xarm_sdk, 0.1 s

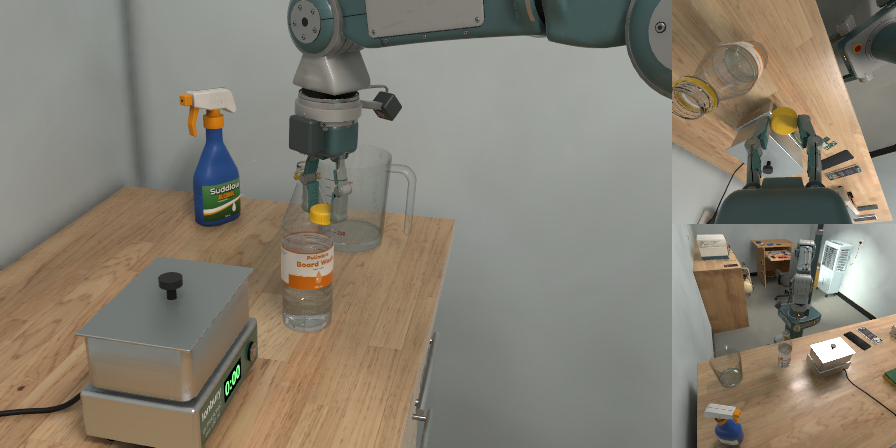R 451 -303 1100, 3 0 -100, -81 59 -2, 31. Camera 346 460 1403, 11 -92 -39, -99 -13 2
arm.set_servo_cartesian([450.8, -303.2, 1100.0, -178.7, 0.7, -125.8])
arm.set_gripper_position(370)

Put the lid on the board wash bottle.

arm.set_servo_cartesian([459.8, -322.2, 1141.3, -177.1, 0.0, -117.3])
arm.set_gripper_position(0)
